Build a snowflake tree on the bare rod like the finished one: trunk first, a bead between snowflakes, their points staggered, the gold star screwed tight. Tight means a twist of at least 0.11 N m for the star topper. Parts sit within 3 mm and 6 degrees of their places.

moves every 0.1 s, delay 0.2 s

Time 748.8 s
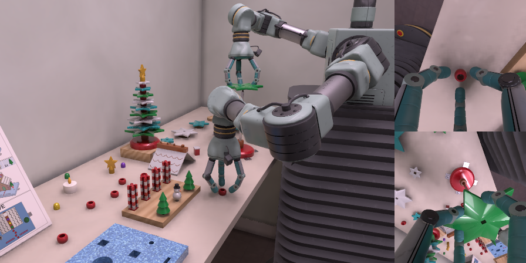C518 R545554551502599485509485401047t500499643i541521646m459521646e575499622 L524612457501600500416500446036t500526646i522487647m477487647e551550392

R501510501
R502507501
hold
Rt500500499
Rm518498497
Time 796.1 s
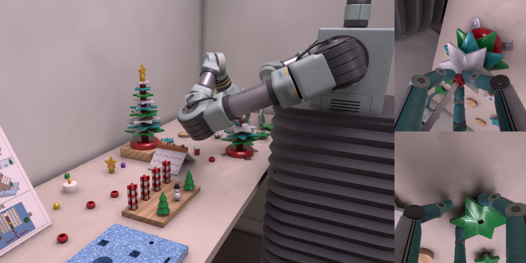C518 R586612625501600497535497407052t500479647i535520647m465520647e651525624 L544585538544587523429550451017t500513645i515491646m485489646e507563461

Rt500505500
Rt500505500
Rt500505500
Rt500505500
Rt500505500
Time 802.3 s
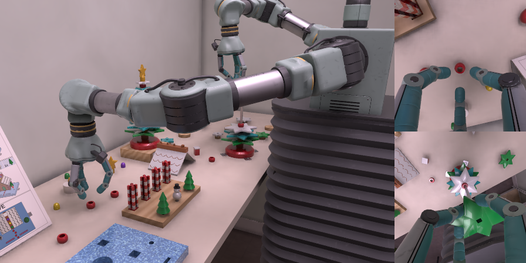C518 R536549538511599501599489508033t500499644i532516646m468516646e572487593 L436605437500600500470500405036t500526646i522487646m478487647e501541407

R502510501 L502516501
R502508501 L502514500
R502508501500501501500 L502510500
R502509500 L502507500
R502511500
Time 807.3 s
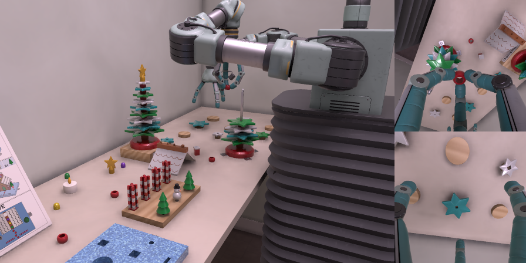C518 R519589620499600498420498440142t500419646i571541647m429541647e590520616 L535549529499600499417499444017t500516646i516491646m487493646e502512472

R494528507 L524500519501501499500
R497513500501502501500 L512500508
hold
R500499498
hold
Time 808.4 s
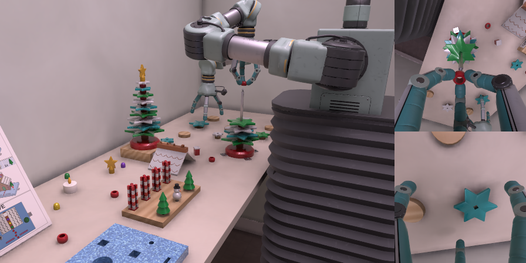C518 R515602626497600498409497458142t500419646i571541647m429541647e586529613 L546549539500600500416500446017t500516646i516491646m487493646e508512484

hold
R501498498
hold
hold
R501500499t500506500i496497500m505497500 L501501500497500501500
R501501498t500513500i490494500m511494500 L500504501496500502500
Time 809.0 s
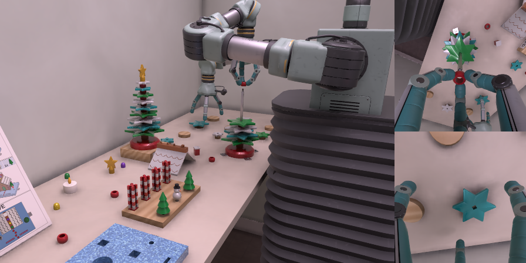C518 R515601625497600498409497458142t500419646i571541647m429541647e586529613 L545549538500600500416500446017t500516646i516491646m487493646e508512483

R501503498t500512500i490494499 L500506501496500502500
R501504498t500509500i491495499m509495499 L500507500
R501505499t500506500i491495499m509495499 L501508499
R501504498i489494500m510494500 L501510498e498504498
R501504498t500505500i489493500m510494500 L501511498
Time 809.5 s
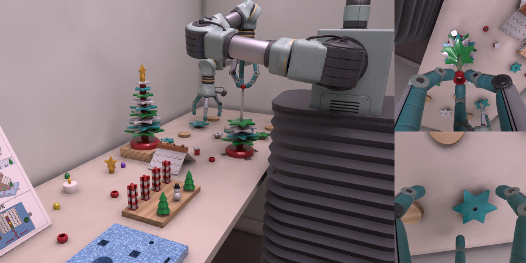C518 R515603625497600498409497458116t500434647i557533646m443533647e585530613 L545552539498600495416496446017t500516646i516491646m487493646e509512485

R501505498t500506500i489493500m511494500 L500510498
R501509499t500508500i489494500m510494500
R501512499t500508500i495497500m510494500 L500502499
R501513499t500508500i495498500m504497500
R501512498t500509500i496498500m504498500
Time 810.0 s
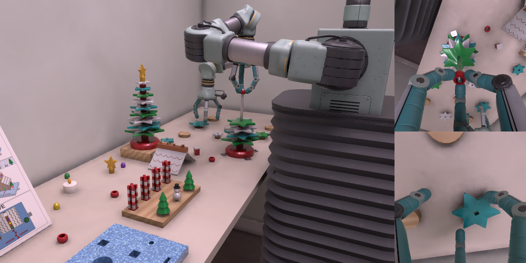C518 R515608625497600498409497458086t500444647i542524646m458524647e585532613 L545557539498600496416496446017t500516646i516491646m487493646e509514485

Rt500509500
R501502498t500500499i497498500m504498500
Rt500503500i492495499m508495499
Ri499499500m501499500
Rt500508500i494496499m506497499
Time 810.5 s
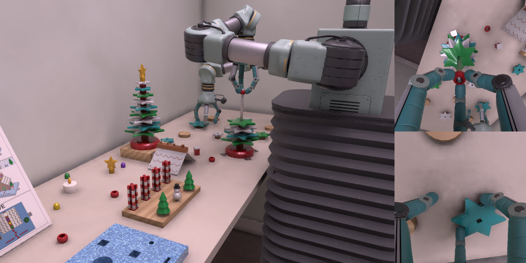C518 R515611625497600498409497458072t500452646i536521646m464521646e585535612 L545557539498600496416496446017t500516646i516491646m487493646e509514485

Rt500503500i498499501m503498500 L501499498501501499500
Rt500505500i496498501 L500501498503500496500
Rt500505500i497498501m503498501 L499504497505500491500
Ri496498500m503498500 L498507497508499486500
Rt500505500i499500500m500501500 L497509496511500483500
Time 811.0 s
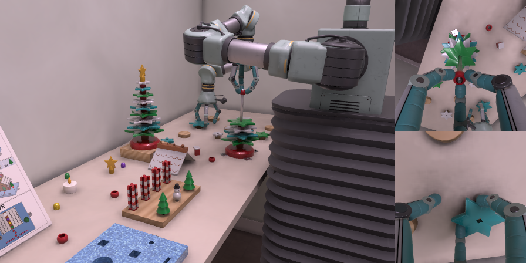C518 R515611625497600498409497458059t500460646i532518647m469518646e585535612 L545557539503600499416502446017t500516646i516491646m487493646e507518483

Rt500505500i500501500m499501500 L497511496512499481500i488505494m511504495
Rt500505500 L498511496512499480500
Rt500505500 L498512497512499480500
Rt500505500 L498512497512500480500t500495499
Rt500505500 L499514497512500481500
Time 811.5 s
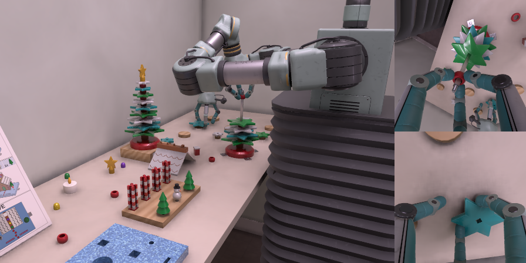C518 R515611625497600498409497458055t500467646i531518647m468518647e585535612 L544562538532593517422537449017t500514645i516490646m487491646e502539470

Rt500505500 L500515497511500482500
Rt500505500 L501520498t500498499m510507494
Rt500505500 L503525499501500497500
Rt500505500 L504529500496500505500
Rt500505500 L504528500494500509500t501499501m510509494
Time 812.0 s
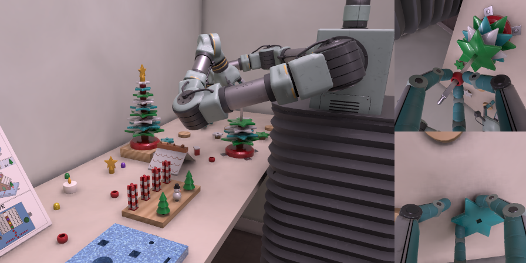C518 R515611625497600498409497458049t500475646i531518647m468518647e585535612 L544569538551581530432559455017t500513644i517488647m488490647e504557461

Rt500505500 L504525500495500507500
Rt500505500 L503520499i485507492m510507494
Rt500505500 L502513499
Rt500505500 Lt501497499m511505495
Rt500505500 L502502499
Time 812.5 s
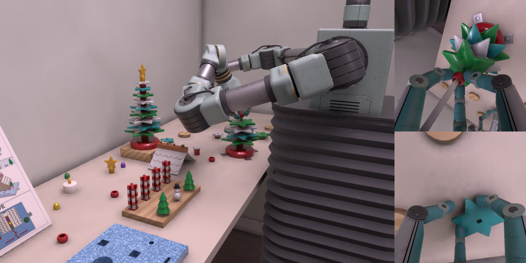C518 R515611625497600498409497458044t500483646i532518647m468518647e585535612 L544579538544586525428550452017t500515645i517489647m487492646e505558462

Rt500505500
Rt500505500
Rt500505500
Rt500505500
Rt500505500
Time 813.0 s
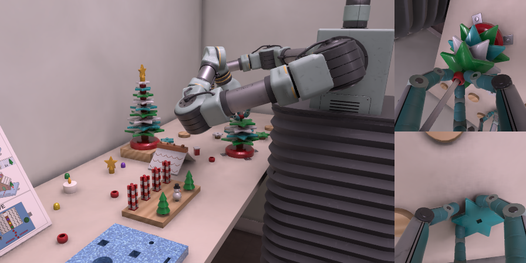C518 R515611625497600498409497458039t500491647i532518647m468518647e585535612 L544580538544586525428550452017t500515645i516489646m487492647e505559461

Rt500501499i496497499m504498499
Rt500504497i491494498m509495498
Rt500507494i485492495m514492495
Rt500508495i484492495m516492495
Rm515494495
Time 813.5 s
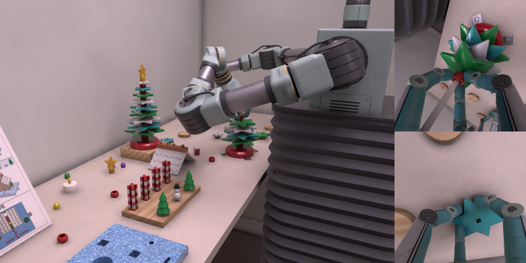C518 R515611625497600498409497458030t500497644i530514646m470515646e585535612 L544580538544586525428550452017t500515645i516489646m487492647e505559461

R501496498t500504498i485494495 Lt500498500i490506495m509503496
R501487498 L501499498t500499500i496502499m503501499
R501475497i485495495 L501497498t500501500i501500500m499500500
R504458490500497500500 L499494497t500502500i502499500m498499500
R507444481500493500500 L497491496t500504500i502498499m497498499
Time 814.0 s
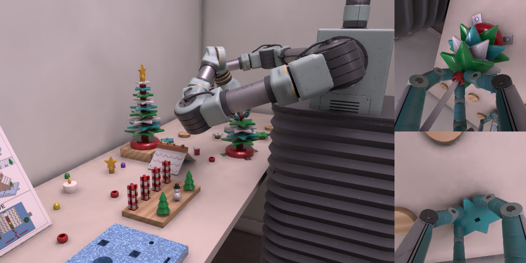C518 R515608625497600498409497458029t500499643i529514646m470514646e585532613 L544580538544586525428550452019t500515645i517488647m486491647e505559461

R510436473500488500500 L493484494t500504500i503498499m497498499
R512435468499484500500m515496496 L490478493t500507501i505498500m493496500e494487498
R513437465499481500500 L486473490t500506501i503500500e492483495
R513438463498479499500 L481474486500501501500t500505501e491482490
R513439461498476499500 L472478474
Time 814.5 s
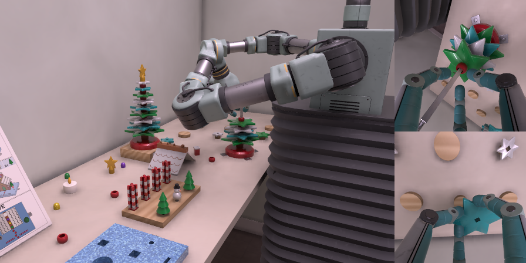C518 R520580613497600498419496441029t500499643i529514646m470514646e592516617 L540573536544586525428550452032t500523646i522486646m480488647e503554460

R514440458498474499500 L463486462500502502500
R515443456498473500500i484496495 L455492449501503504500
R516445454498472500500 L451496442501505506500
R518448452498472501500t500503498m516496495 L450499438500507508500
R519451449498472501500 L451501438500507508500
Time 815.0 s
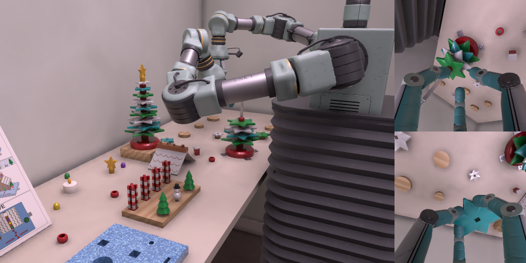C518 R526553595499600494450494413029t500499643i529514646m470514646e596500615 L523567518540588524424547455035t500525646i522487646m478487647e497545440

R520458444497474501500 L451503438500508509500
R521466441497476500500 L451504438500509510500
R522482437498479500500 L451506438500510511500
R523497437498481501500 L451507438499510511500
R522516441498484501500 L451507438499511512500e513485456
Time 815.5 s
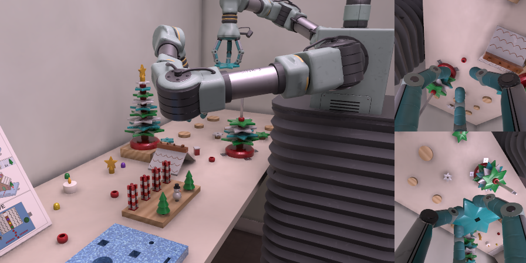C518 R536536568500600491489491401029t500499643i529514646m470514646e595489611 L499569488530593520412535467035t500525646i522487646m478487647e499535411

R519527450498487501500 L452508438498512512500
R514529464498492500500t500502499 L453509439498512513500
R509522478 L453510439498512513500
R505512490499499500500 L453511439498512512500
Rm516497495 L453512439497512511500
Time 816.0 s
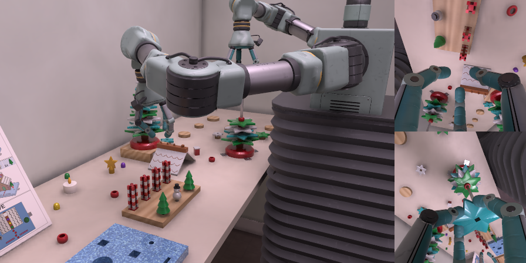C518 R544546547501599489508489401029t500499643i529514646m470514646e587495609 L476573458515598514403517483035t500525646i522487646m478487647e506528392

L454513440497511511500
L454515440496511511500
L454518441496510510500
L454521441497509508500
L455525442497508507500
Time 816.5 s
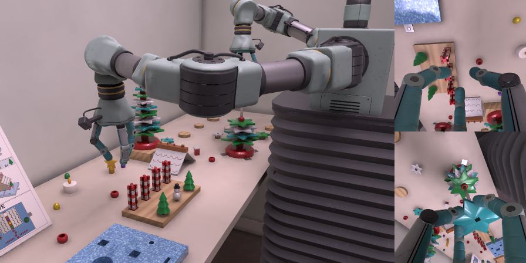C518 R545547546501599489508489401029t500499643i529514646m470514646e586496609 L453581428500600507400500501035t500525646i522487646m478487647e511527383

L457530445497507507500
L463536453497506507500
Ri483496495 L471539463498505505500
L483534478
Rm517497495 L492525490499501502500
